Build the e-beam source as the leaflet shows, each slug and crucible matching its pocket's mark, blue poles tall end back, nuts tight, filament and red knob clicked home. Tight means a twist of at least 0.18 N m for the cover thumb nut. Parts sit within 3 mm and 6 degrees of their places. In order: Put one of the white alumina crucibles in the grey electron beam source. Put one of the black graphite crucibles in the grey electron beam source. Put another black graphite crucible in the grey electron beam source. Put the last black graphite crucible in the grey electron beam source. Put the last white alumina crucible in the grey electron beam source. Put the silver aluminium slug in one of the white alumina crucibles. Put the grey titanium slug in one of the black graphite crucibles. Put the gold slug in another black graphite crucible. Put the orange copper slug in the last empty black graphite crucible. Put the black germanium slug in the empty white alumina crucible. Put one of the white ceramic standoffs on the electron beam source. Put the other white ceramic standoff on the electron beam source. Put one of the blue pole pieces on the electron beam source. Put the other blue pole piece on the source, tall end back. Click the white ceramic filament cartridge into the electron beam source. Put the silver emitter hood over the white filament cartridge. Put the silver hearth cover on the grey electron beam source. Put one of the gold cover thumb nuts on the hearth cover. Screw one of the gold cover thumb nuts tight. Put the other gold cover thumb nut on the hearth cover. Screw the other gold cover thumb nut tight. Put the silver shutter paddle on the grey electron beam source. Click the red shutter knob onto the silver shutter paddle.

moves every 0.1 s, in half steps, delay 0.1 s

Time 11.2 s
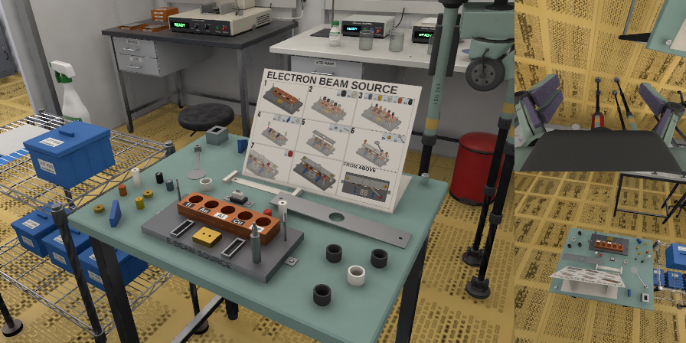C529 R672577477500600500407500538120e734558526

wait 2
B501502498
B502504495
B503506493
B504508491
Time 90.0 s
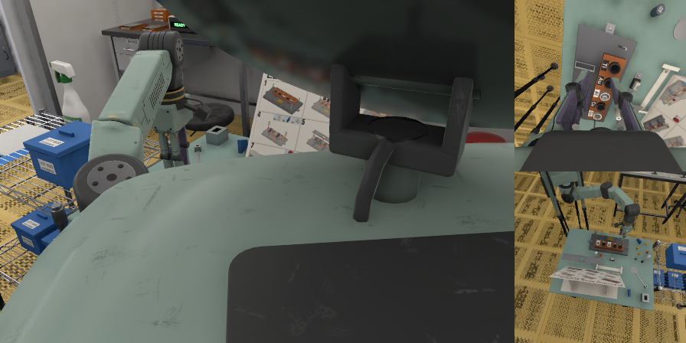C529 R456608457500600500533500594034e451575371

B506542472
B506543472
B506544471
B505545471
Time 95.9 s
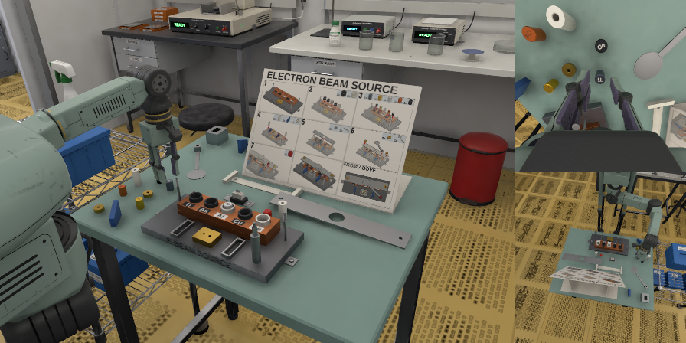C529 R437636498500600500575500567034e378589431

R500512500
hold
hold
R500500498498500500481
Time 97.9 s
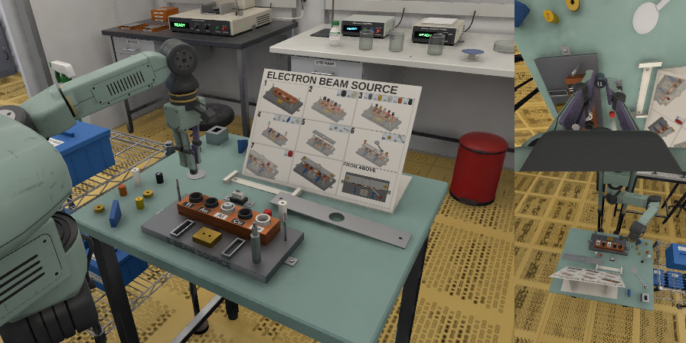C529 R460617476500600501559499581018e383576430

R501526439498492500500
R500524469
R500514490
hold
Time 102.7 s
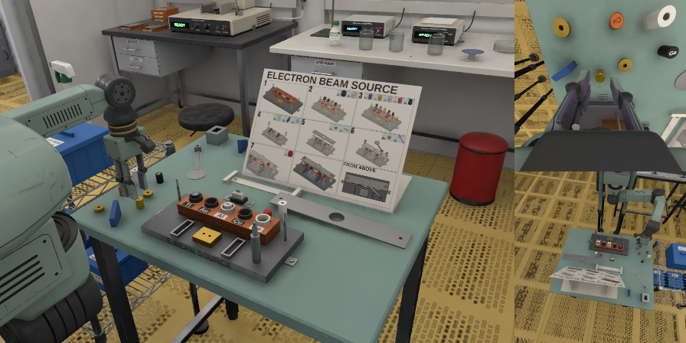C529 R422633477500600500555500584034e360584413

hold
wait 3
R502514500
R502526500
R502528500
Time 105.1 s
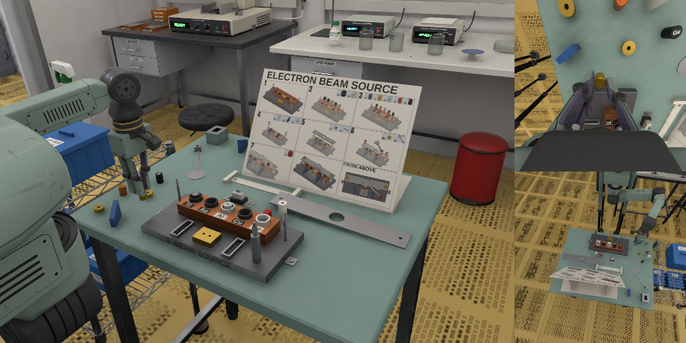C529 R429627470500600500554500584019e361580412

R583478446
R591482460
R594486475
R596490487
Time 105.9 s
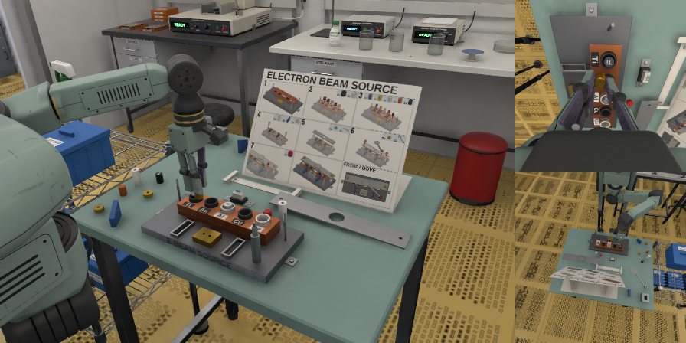C529 R466620458499600499555501584019e382571427

hold
R502500500
hold
hold
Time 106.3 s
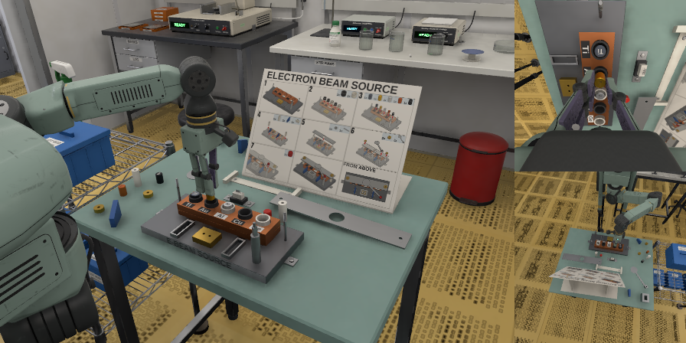C529 R470622458500600500555500584019e385571429

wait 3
R500500500
R500504500
R500508500
R500508500
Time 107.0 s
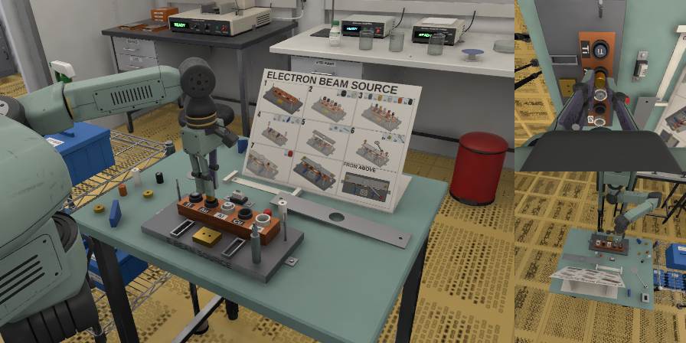C529 R470622458500600500555500584019e385572429

R500508500
R500508500
R500508500
R500508500
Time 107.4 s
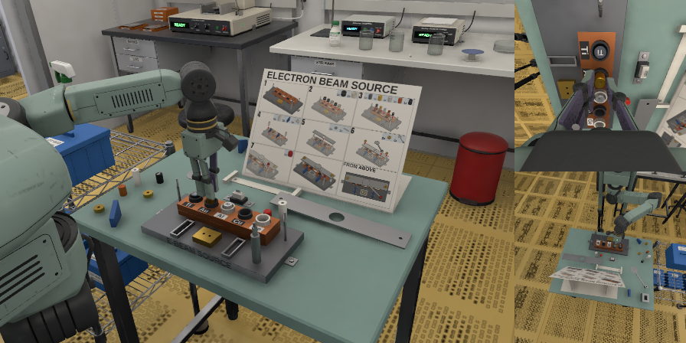C529 R470624458500600500554500584019e385572429

R500510500
R500510500
R500508500
R500508500
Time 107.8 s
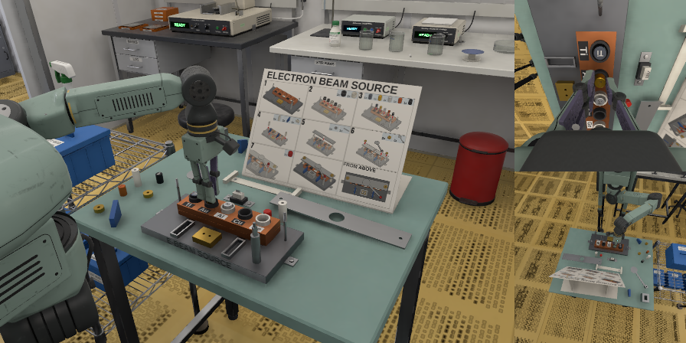C529 R470627458500600500555500584019e385574430

R500508500
R500508500
R500506500
hold
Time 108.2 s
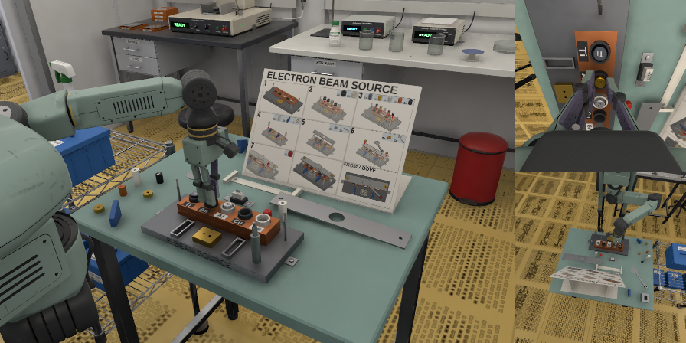C529 R470629458500600500555500584019e385574430

hold
R500502500500500500510
hold
hold
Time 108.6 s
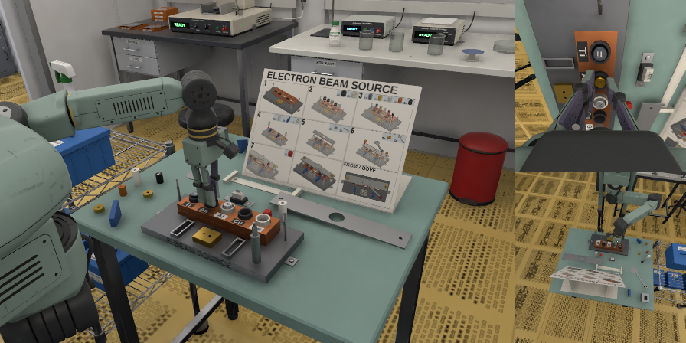C529 R470629458500600500555500584022e385574430

hold
R498498500
R496478501
R491458504500500500505
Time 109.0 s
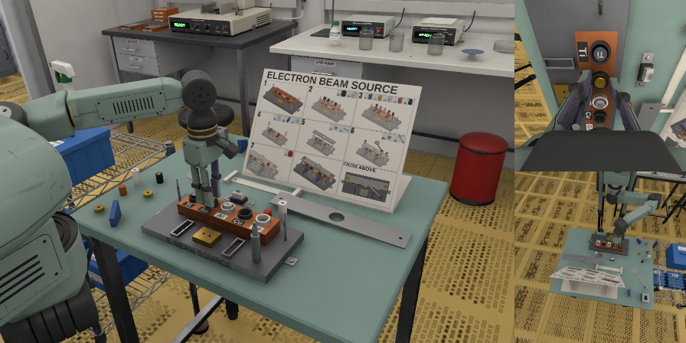C529 R470628458500600500555500584029e385574430

R473452515
R452458528
R430472540
R416484548
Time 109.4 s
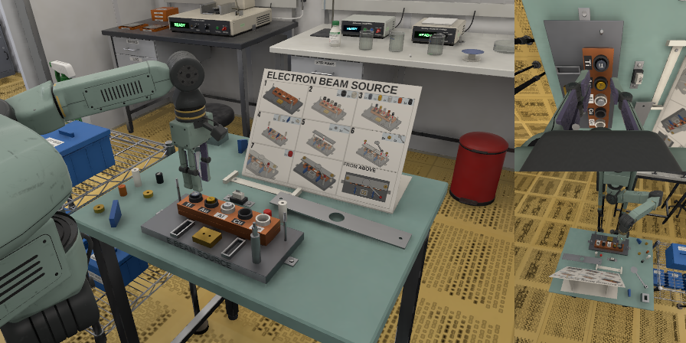C529 R462619463500600500555500584034e382572427

R414496549
R411504551
R411508551
R412508549
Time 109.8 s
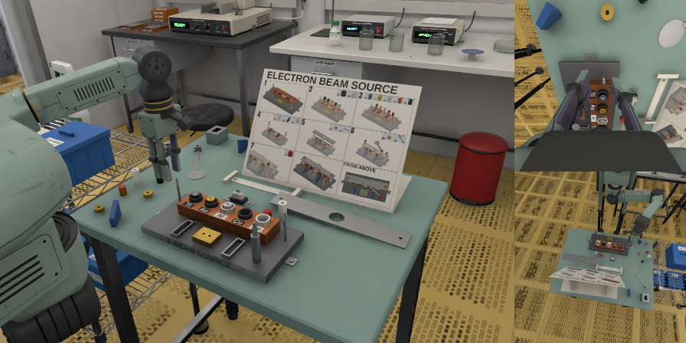C529 R441618475500600500555500584034e371575421

R411508551
R411508551e477506482
R412514549
R414520549
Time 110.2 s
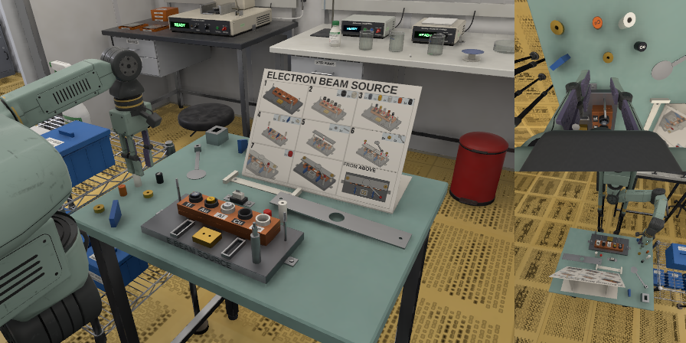C529 R424620484500600499555500584034e367577418

R423532545502500500500
R436542537
R455548524
R479544514
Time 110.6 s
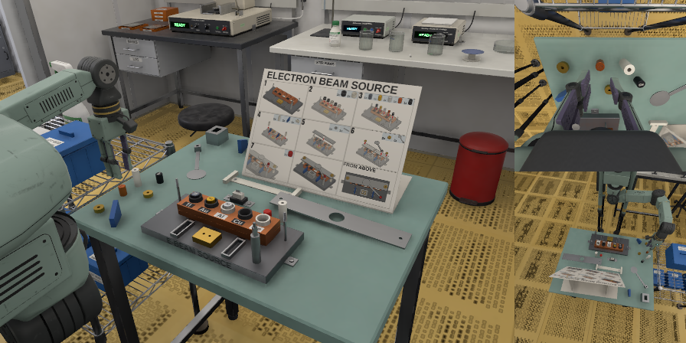C529 R408629493501600500555500584034e363583416

R493528505
hold
R500500500
hold
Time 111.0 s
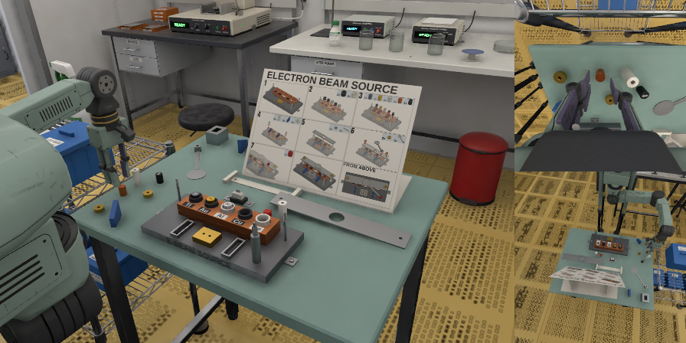C529 R407632494500600500555500584034e362585416

hold
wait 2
R500514500
R500526502
R500530502
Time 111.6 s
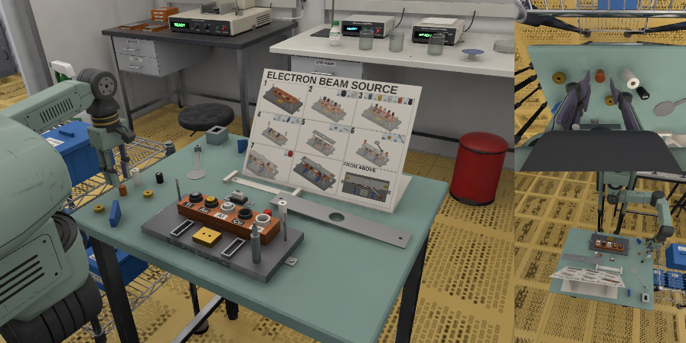C529 R407634494500600500555500584034e362586416

R500522500
R500512498
hold
hold
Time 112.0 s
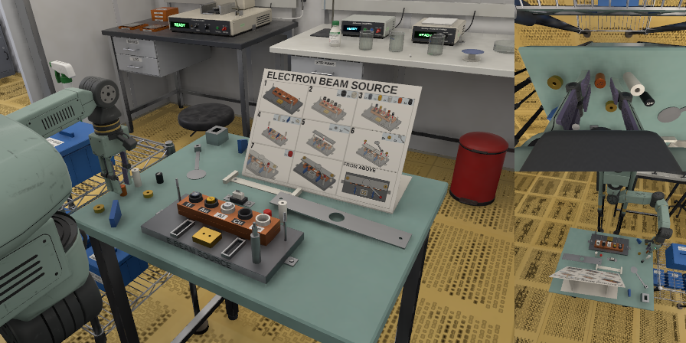C529 R407638494500600500555500584034e362588416

R500500500500500500481
hold
hold
hold
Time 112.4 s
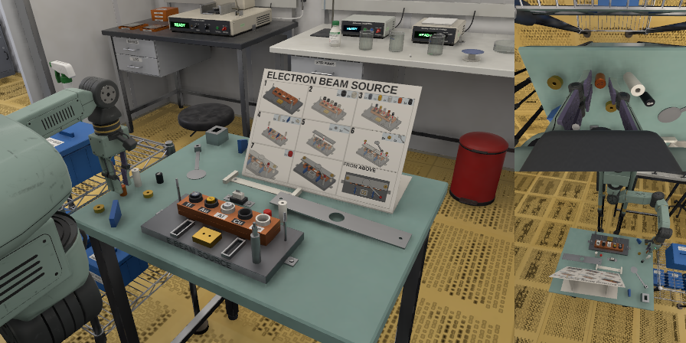C529 R407638494500600500555500584020e361588416

hold
hold
R502496500
R507480495
R515462484
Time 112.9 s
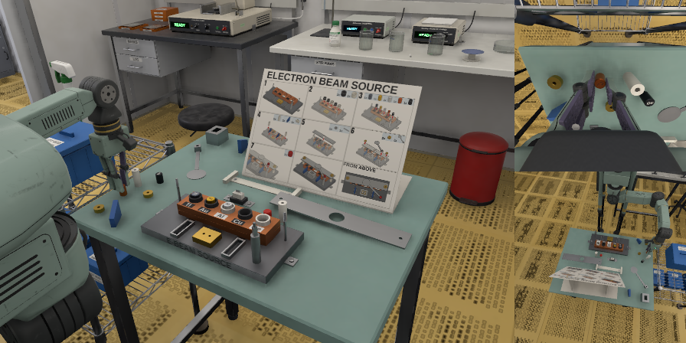C529 R407638494500600500555500584018e362588416

R535456462
R556460441
R570470429
R575478426
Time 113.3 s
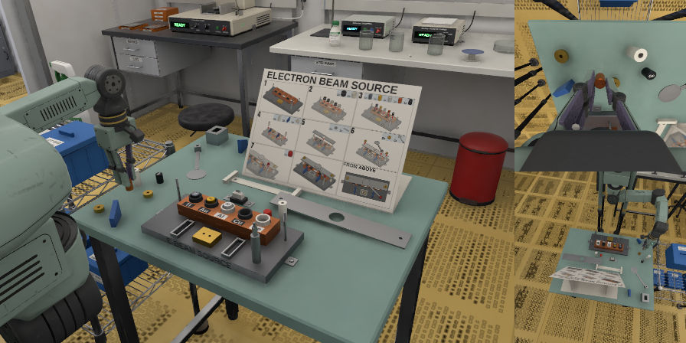C529 R416629485500600501555499584018e361583414

R581480425
R587482426
R588484433
R591482437
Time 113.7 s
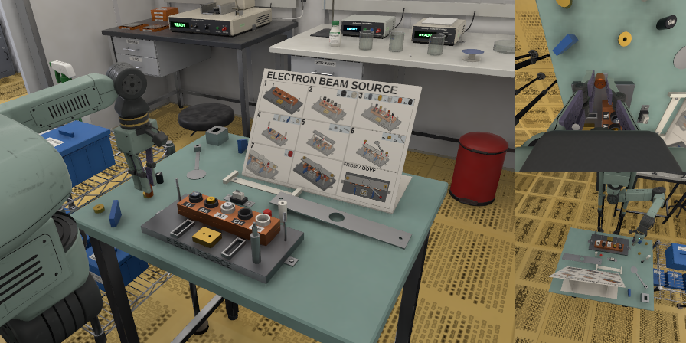C529 R434625469500600501555499584018e362579414

R594482442
R597482447
R598482455
R601482458
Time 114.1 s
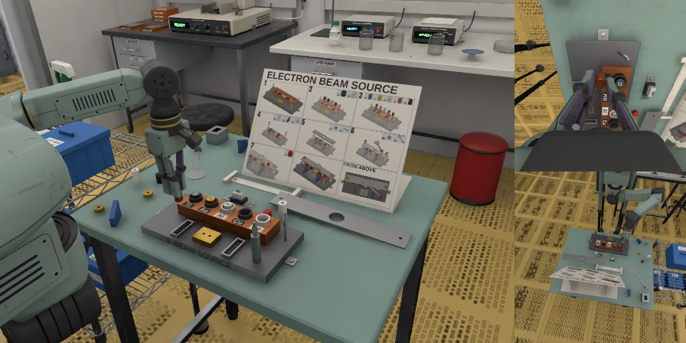C529 R454621457499600500555500584018e371573420

R605484462
R604486466e581494545
R601492470e583510548
R592502474e578508539
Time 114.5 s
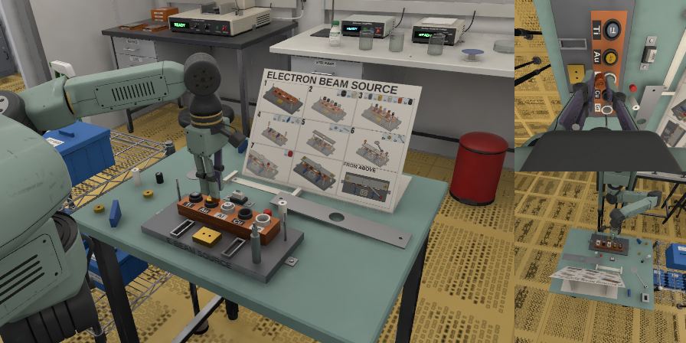C529 R477618449499600500555500584018e387569429

R569516480
R543524488
R519518495
hold
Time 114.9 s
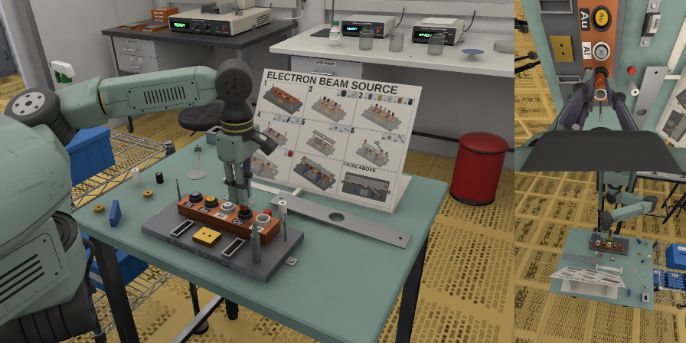C529 R490621445500600500555500584018e400570435

R500500500
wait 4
R500500500
R498504502
R498506502
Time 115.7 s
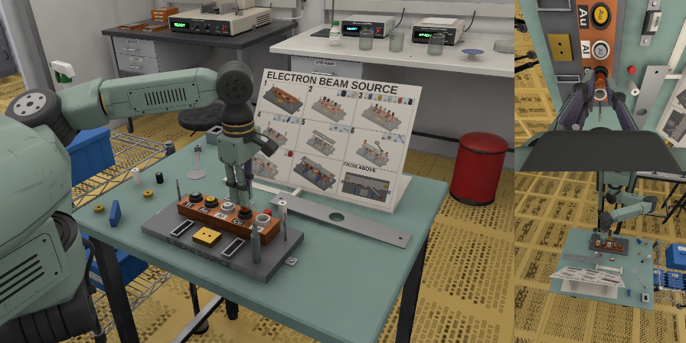C529 R490622445500600500555500584018e400571435

R500508500
R500510500
R500510500
R500508500
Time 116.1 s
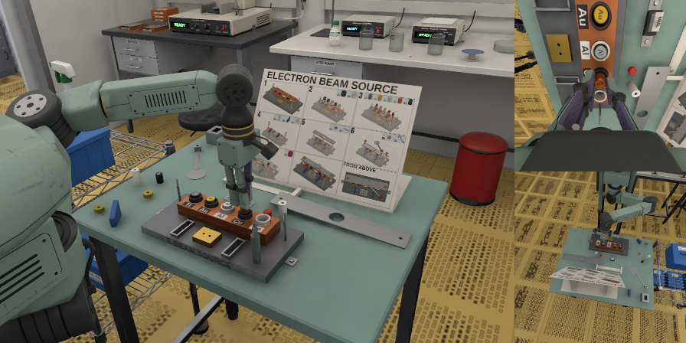C529 R490624446500600500555500584018e400572435

R500510500
R500510500
R500508500
R500508498
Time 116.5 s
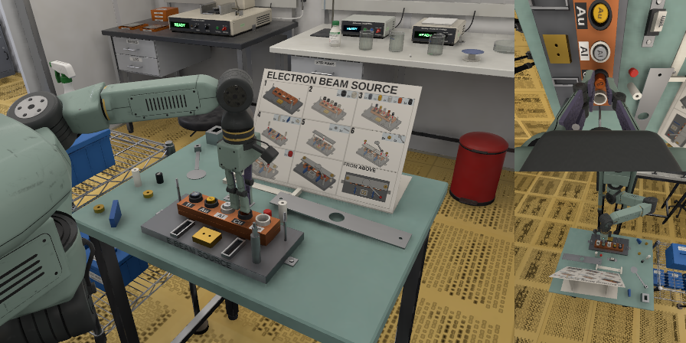C529 R490626446500600500555500584018e400573436

R500510498
R500510500
R500508502
R500506500
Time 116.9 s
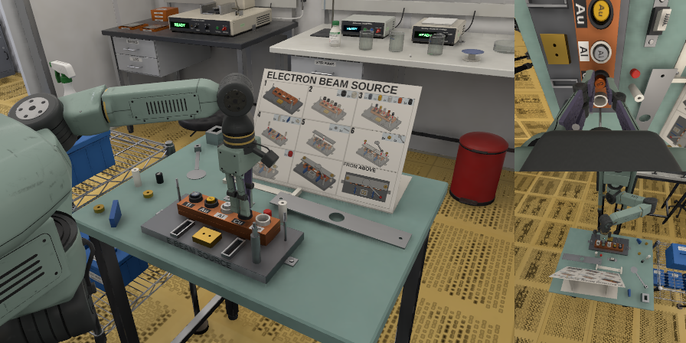C529 R490628445500600500555500584018e400574436

hold
hold
hold
R500500500500500500511
hold
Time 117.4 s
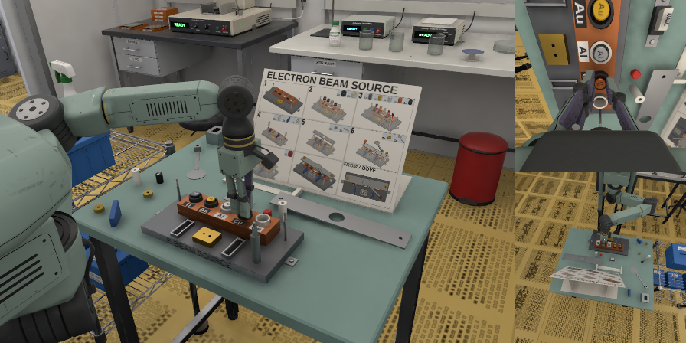C529 R490629445500600500555500584018e400574436

hold
hold
hold
hold
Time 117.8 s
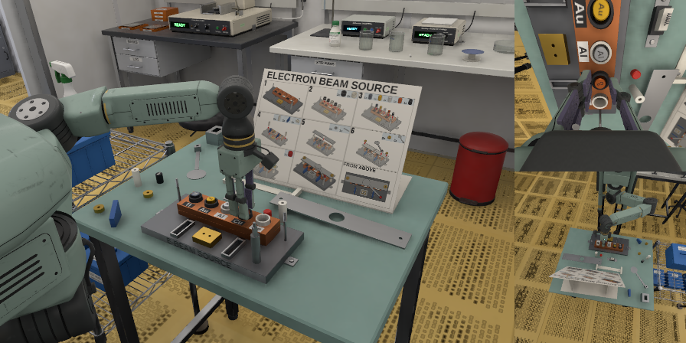C529 R490629445500600500555500584030e400574436

R497490504
R494474509
R487468526500500500505
R477472549
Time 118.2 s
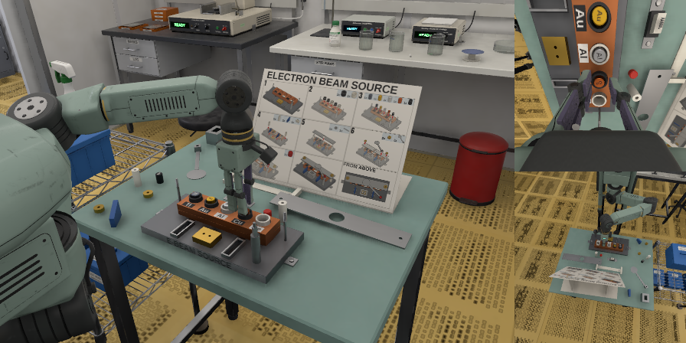C529 R488624448500600500555500584031e399573435

R465482571
R456494583
R449502588
R445506588
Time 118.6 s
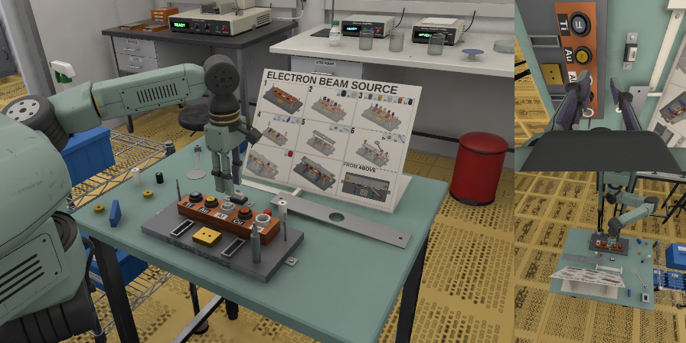C529 R481622462500600500555500584035e396574435

R442506585
R438508582
R435506579
R429506574
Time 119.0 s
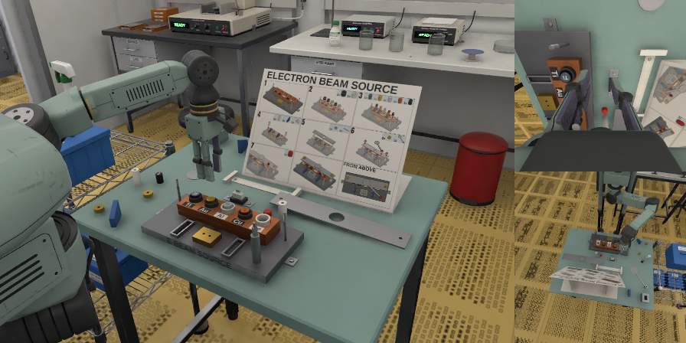C529 R468623480500600500555500584035e392577434

R424506569
R421506563
R418506560
R414508557
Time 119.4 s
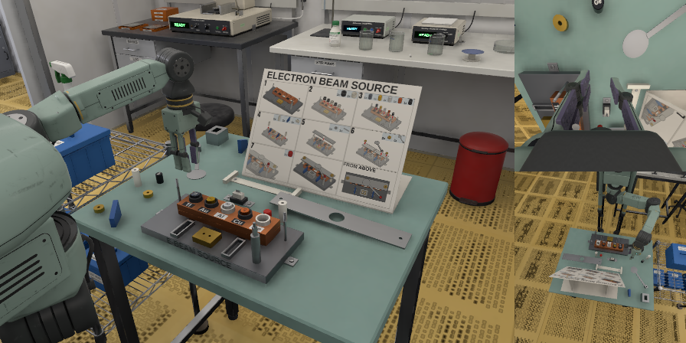C529 R451625495500600500555500584035e388580433

R417512554
R420520548
R434528539
R457532525
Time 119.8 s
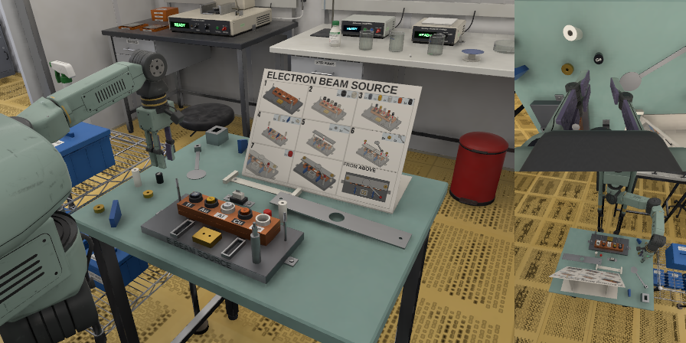C529 R433628506500600500555500584035e384583432

R479526512
R491514502
R498504500
hold
